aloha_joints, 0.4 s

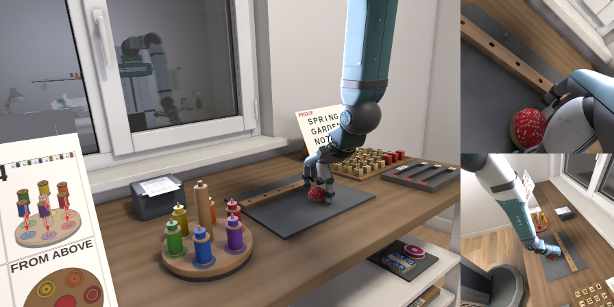R joints 7 86 89 -32 0, 581 -45 24, -1 0 -100, 99 -11 -1, 41, tips 15 8 124, 15 86 126, 6 43 74. Torso joints 863. Base. Camera 97 427 323, 87 -42 -26, -45 -89 -9
[0.114, 1.501, 1.551, -0.550, -0.001, 0.43, 0.015, 0.008, 0.124, 0.015, 0.086, 0.126, 0.006, 0.043, 0.074, 0.863, 0.000, 0.000, 0.000]

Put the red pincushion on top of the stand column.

[0.114, 1.502, 1.550, -0.553, -0.001, 0.37, 0.015, 0.012, 0.124, 0.015, 0.083, 0.126, 0.006, 0.043, 0.074, 0.863, 0.000, 0.000, 0.000]
